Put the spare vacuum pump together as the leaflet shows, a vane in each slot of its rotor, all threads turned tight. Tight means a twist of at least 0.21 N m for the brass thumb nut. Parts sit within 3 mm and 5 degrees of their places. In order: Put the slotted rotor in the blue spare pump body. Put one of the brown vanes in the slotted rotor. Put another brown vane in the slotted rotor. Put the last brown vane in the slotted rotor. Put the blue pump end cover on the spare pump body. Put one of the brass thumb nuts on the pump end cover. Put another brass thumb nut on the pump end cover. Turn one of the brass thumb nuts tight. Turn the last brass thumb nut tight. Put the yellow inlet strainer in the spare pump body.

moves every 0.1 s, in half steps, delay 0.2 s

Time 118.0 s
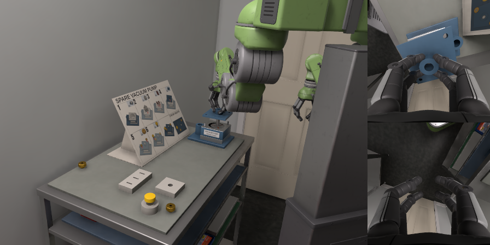C521 R649617593500600500400500504026t519479647i518521646m482521647r482479646e646575517 L549617603500600500429500571014t519515646i518485646m482485646r482515646e550568527

hold
hold
hold
L498494493
hold
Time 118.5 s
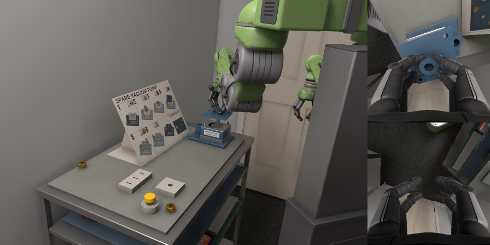C521 R649617593500600500400500504026t519479647i518521646m482521647r482479646e646575518 L549617604500600500429500571014t519515646i518485646m482485646r482515646e550568527

hold
L498496496
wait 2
L501498496502504501500
L501502496500506503500
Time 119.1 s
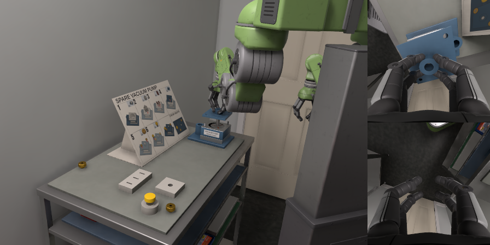C521 R649617593500600500400500504026t519479647i518521646m482521647r482479646e646575518 L549617603500600500429500571014t519515646i518485646m482485646r482515646e550568527

L501504496500506503500
L500504497
L500500497502502501500
hold
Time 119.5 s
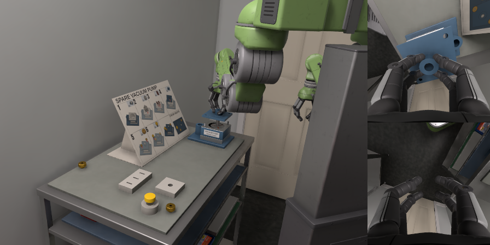C521 R649617593500600500400500504026t519479647i518521646m482521647r482479646e646575518 L549619603499600501432499573014t519515646i518485646m482485646r482515646e550569526

hold
L499498494i501521491m501519492r501479491
L498500496i501521491m501519492r501479491
L498504496i501521491m501519492r501479491
L498508496i501521490m501520491r501479491
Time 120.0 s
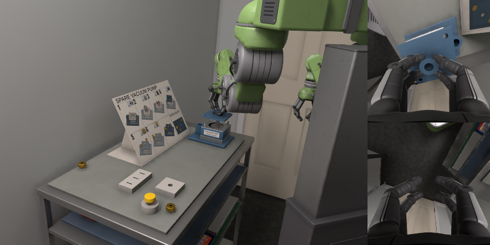C521 R649617593500600500400500504026t519479647i518521646m482521647r482479646e646575518 L549619603498600501432498574014t519515646i518485646m482485646r482515646e550570526

L499516494i501521490m501520491r501479491
L500522497i501521490m501520491r501479490
L500524497i501521490m501520491r501479490
L500522497i501521490m501520491r501479490
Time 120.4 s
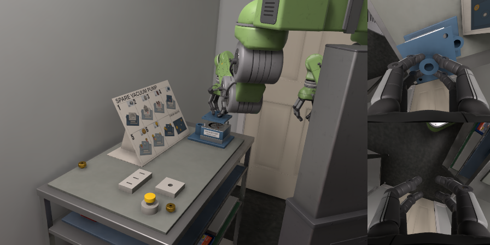C521 R649617593500600500400500504026t519479647i518521646m482521647r482479646e646575518 L549622603498600501432498574014t519515646i518485646m482485646r482515646e550572526

L498522496i501521490m501520491r501480491
L498522496i501521490m501520491r501480491
L500520497i501521490m501520491r501480491
L500516497i501521491m501520492r501479491
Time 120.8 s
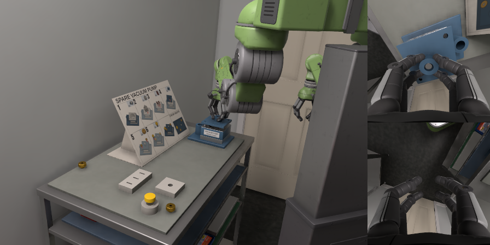C521 R649617593500600500400500504026t519479647i518521646m482521647r482479646e646575518 L549628603498600501432498574014t519515646i518485646m482485646r482515646e550574525

Li501521491m501520492r501479491
Li501521490m501520491r501480491
Li501521490m501520491r501480491
Li501521490m501520491r501480491
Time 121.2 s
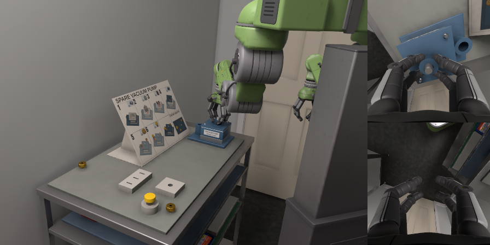C521 R649617593500600500400500504026t519479647i518521646m482521647r482479646e646575518 L549631603498600501432498574014t519515646i518485646m482485646r482515646e550575525

L500496497i501521490m501519491r501480491
Li501521490m501519491r501480491
Li501521491m501519492r501479491
Li501521491m502519492r501480491
Li502521490m502519492r502480491
Li502521490m502519492r502480491
Li502521490m502519492r502480491
Li502521490m502519491r502480491
Lt499486494i502520491m502519492r502480492
L498500496t500493498i501510497m501509497r501490497
L498502496t500501500i500500501m500500501r500500501
Li500499500m500499500r500501500
Lt500502500i500499500m500499500r500501500
Lt500502499i500498499m500498499r500502499
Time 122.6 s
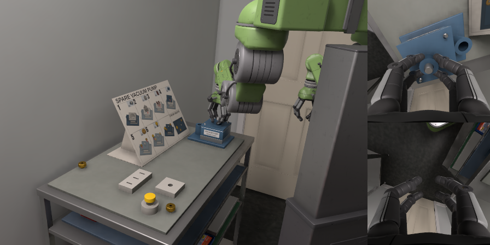C521 R649617592500600500400500504026t519479647i518521646m482521647r482479646e646575518 L549631603498600501432498574018t519517646i518484647m482484647r482517647e550575525

Lt500503499i500497499m500497499r500503499
Lt499510500i500489500m500489500r500510500
Lt499510501i500486500m500486500r500514500
Li500490500m500490500r500510500
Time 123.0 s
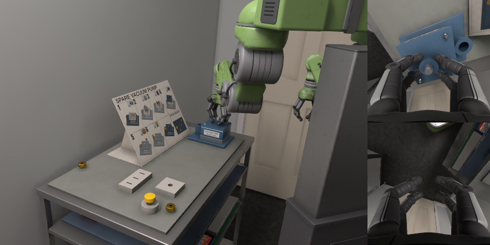C521 R649618593500600500400500504026t519479647i518521646m482521647r482479646e646575518 L548632603498600501432498574025t519521645i518480646m482480646r482520646e550575525

L501498496i500496500m500496500r500504500
hold
hold
hold
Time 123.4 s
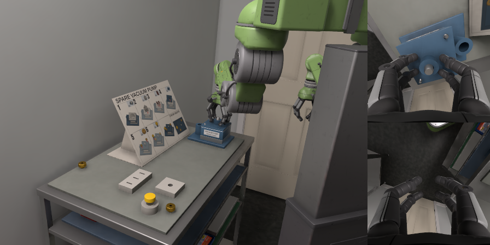C521 R649617593500600500400500504026t519479647i518521646m482521647r482479646e646575518 L549632603498600501432498574042t518528646i518471646m482471646r482529646e550575525

L500482497
L500466497
L498456496
L498456493t500498500i500502500m500502500r500498500
L485464484t500495500i500504500m500504500r500496500
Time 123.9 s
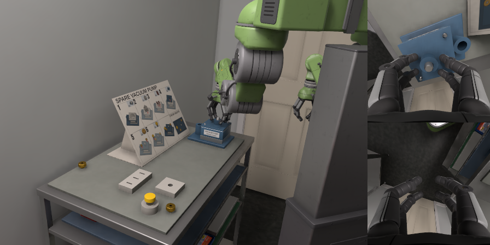C521 R649617593500600500400500504026t519479647i518521646m482521647r482479646e646575518 L549627603498600501432498574042t518528646i518471646m482471646r482529646e550573525

L469474468500496500500i500504500r500496500
L445484447500492500500t500495500i500504500m500504500r500496500
L425486430500490500500i500504500m500504500r500496500
L413488422500488500500t500498500i500504500m500504500r500496500
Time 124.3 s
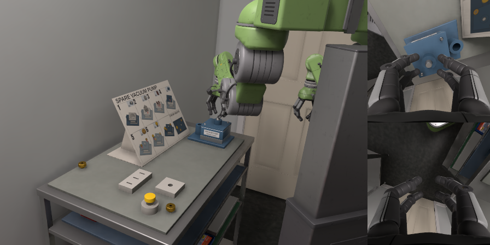C521 R649618593500600500400500504026t519479647i518521646m482521647r482479646e646575518 L543620598498600502430497572033t518523646i518475646m482474646r482525646e548574521

L409490421498484499500t500497499i500504499m500504499r500496499
L408490423498480499500t500489496i500515495m500515495r500485495
L406490422498478499500t500499500i500501500m500501500r500499500
L406488422498476499500t500493498i500510497m500510497r500490497
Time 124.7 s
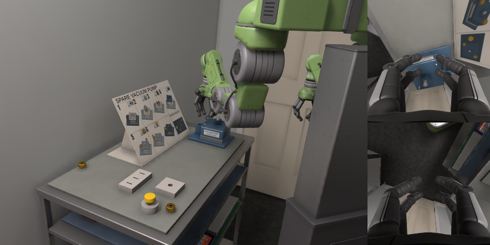C521 R649617592500600500400500504026t519479647i518521646m482521647r482479646e646575518 L524618582499600502423497564022t518519645i518481645m482481645r482519645e540579508

L407488420499474502500t500506503i500494503m500494503r500507503
L409488421499472502500i500495502r500505502
L409490421502468501500t500506502
L407488420502466501500
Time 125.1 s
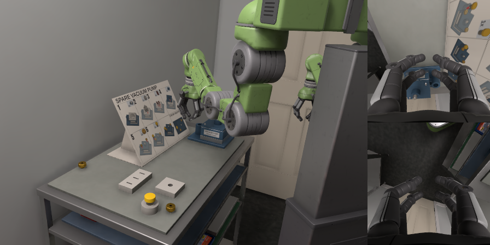C521 R649617592500600500400500504026t519479647i518521646m482521647r482479646e646575518 L505616566498600502413497548020t518519646i518482646m482482646r482518646e534579497

L409488421503464502500
L411488422504460501500
L411488422504458501500
L409488421504456501500
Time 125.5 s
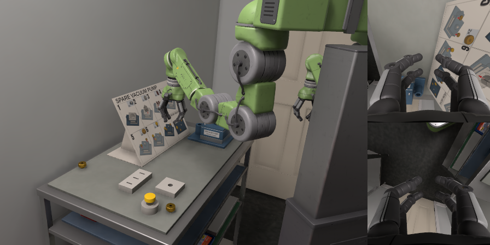C521 R649617592500600500400500504026t519479647i518521646m482521647r482479646e646575518 L489614552497600504404496527026t518521647i518479646m482480646r482520646e529579488

L411490422504454501500
L409490424503452500500
L408490426501448498500
L405490430501446498500
